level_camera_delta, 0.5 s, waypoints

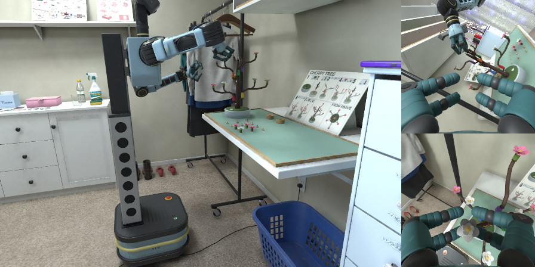R 155 10 1535, 50 71 50, 71 -1 -71, 10, tips 19 -14 109, 19 13 109, -19 14 109, -19 -14 109. L 1 71 1698, 66 -17 -73, -21 89 -40, 24, tips 18 20 109, 19 -20 109, -19 -20 109, -19 20 109. Base. Camera 1168, -1 29 96, 100 3 0

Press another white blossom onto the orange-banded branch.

R484509483501500501506t500498500i500503501m500503499r500497500 L500500499500500500501t500500500i500500500m500501500r500500500 B500500500
